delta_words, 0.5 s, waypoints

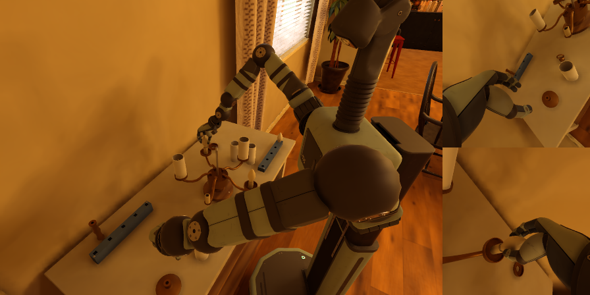R -98 675 957, -1 100 -1, -90 -1 44, 24, tips 12 20 104, 20 56 105, 5 58 105, -8 36 47. L -138 552 315, 1 100 -1, 69 -2 -72, 42, tips 13 -12 104, 20 -66 106, 5 -67 106, -8 -34 55. Base. Camera 1642, -1 60 80, 100 2 0

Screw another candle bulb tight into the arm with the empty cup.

R left 3 down 1 tipaway 1 cw 60 tipright 1 close 15t502520494i499491498m500490497r500500500 L down 1 near 1 open 1t500500500i500500500m500500500r500500500 B500500500
